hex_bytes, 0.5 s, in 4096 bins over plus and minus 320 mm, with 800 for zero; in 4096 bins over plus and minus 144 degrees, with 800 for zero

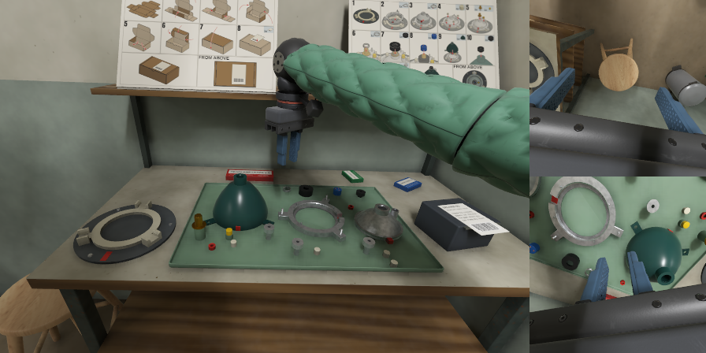R 62 219 545, 1 100 0, -78 1 -63, 27. L -658 105 321, 0 100 0, -100 0 1, 110. Base. Camera 401, 1 44 90, 100 -3 0

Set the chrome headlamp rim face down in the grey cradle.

A127B4A7C80080160FC02800803801800800800000800800800
